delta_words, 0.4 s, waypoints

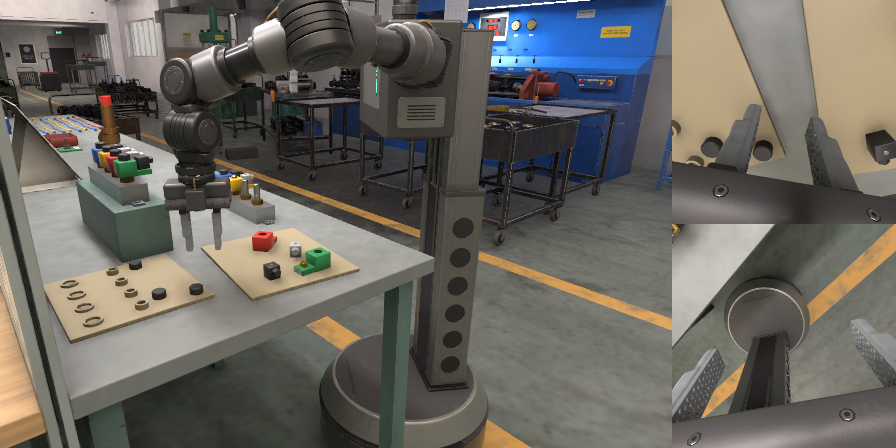R -129 90 1495, 0 100 0, -13 0 99, 110. L -247 329 826, 0 100 1, 99 0 14, 40. Base. Camera 1253, 0 33 94, 100 0 0

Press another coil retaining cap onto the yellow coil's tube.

R left 1 up 1 L right 2 down 10 near 70 tipnear 1 ccw 13 B500500500
